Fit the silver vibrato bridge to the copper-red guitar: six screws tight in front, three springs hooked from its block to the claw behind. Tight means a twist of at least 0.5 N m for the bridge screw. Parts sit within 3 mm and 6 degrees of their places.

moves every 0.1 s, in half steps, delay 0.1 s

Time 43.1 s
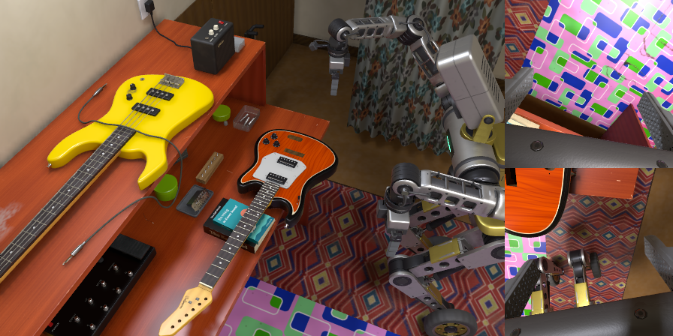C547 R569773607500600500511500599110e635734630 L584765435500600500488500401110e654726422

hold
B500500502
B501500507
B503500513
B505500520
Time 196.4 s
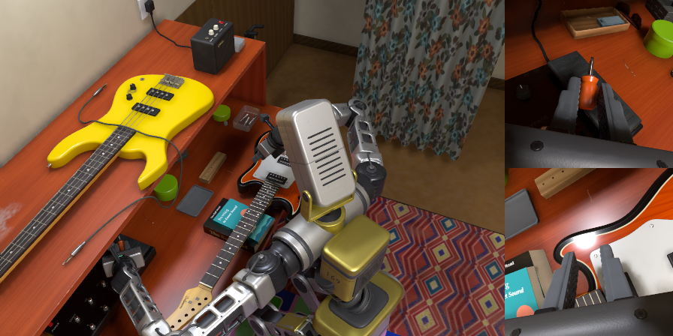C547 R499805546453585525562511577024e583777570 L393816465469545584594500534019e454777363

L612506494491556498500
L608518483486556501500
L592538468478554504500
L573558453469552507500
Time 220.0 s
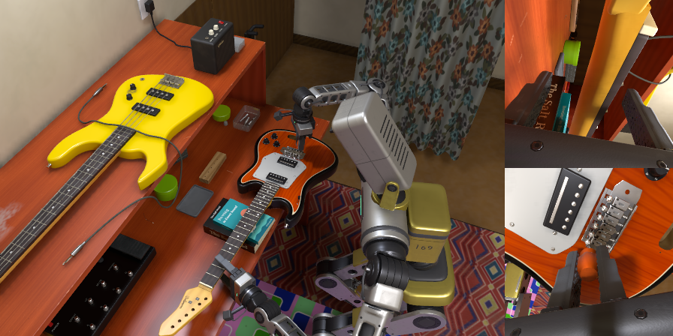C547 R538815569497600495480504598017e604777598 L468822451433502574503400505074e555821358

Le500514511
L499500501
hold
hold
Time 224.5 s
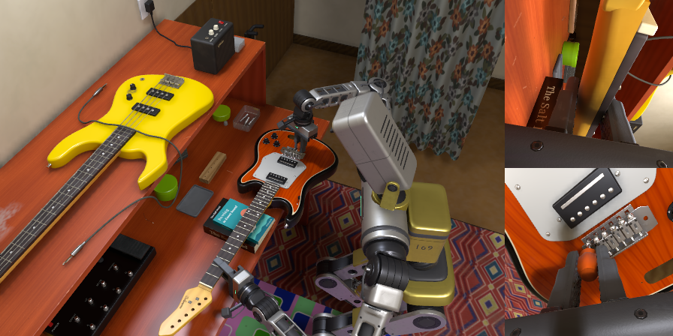C547 R538818568497600495436502577017e605776598 L467821452432502573503400505022e555824361

hold
R500498500501452501500
R500496500503402503500
R497494500503382506500
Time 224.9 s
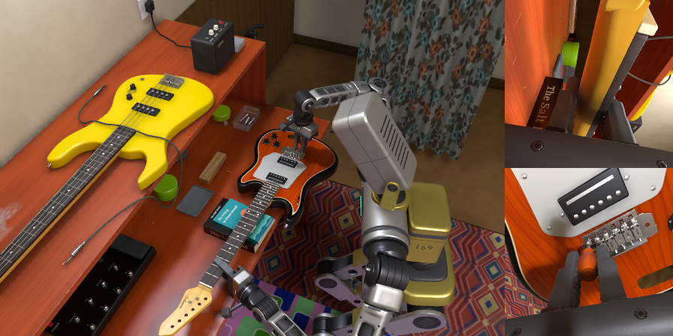C547 R538817568497600495419501559017e605776598 L467821452432501573503400505022e555824361

R497498500503382506500
R500500500503382506500
R500500500503382506500
R499498499502382507500
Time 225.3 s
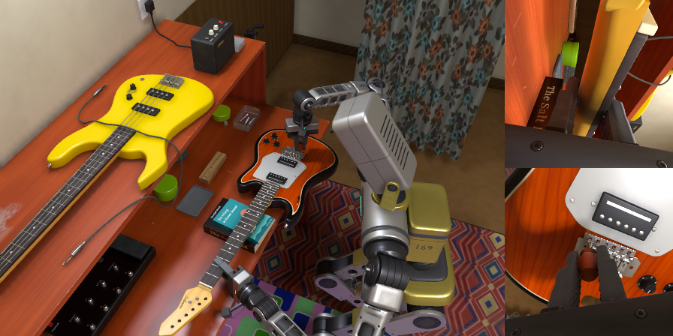C547 R538817568498600495401497485017e605777598 L467821452432501573503400505022e555824361

R499500499502382507500
R500500500503382506500
R500500500505380507500
R499500499502380507500
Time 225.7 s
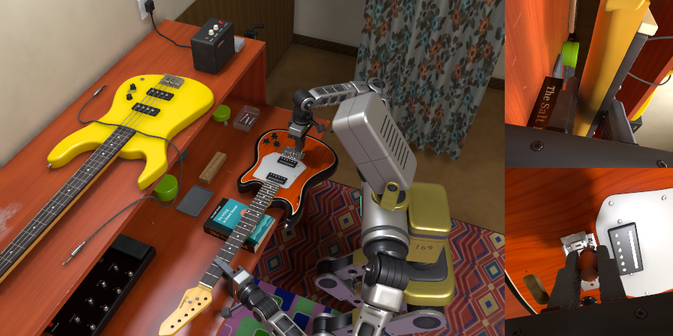C547 R538817568498600495460495409017e605777598 L467821452432501573503400505022e555824361

R499500499503382506500
R499500499503382506500
R500500500503382506500
R500500500503382506500
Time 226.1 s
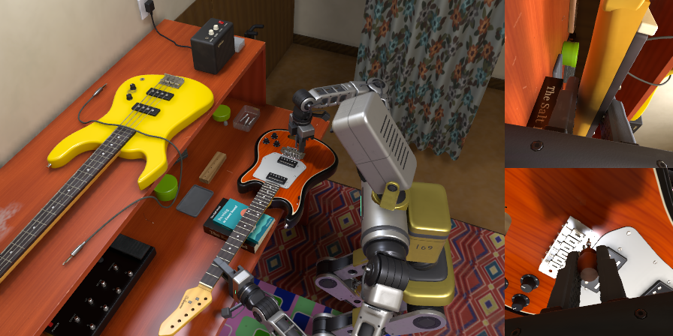C547 R538817568498600495547497412017e604777598 L467821452432501573503400505022e555824361

R500500500503380506500
R500500500503380506500
R500500500502382507500
R499500499502382507500
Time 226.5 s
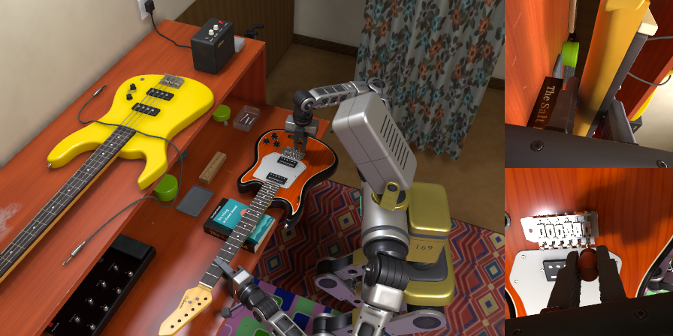C547 R538817568497600495598502481017e605777598 L467821452432501573503400505022e555824361

R499500499503382506500
R500500500503382506500
R500500500503380506500
R500500500503380506500
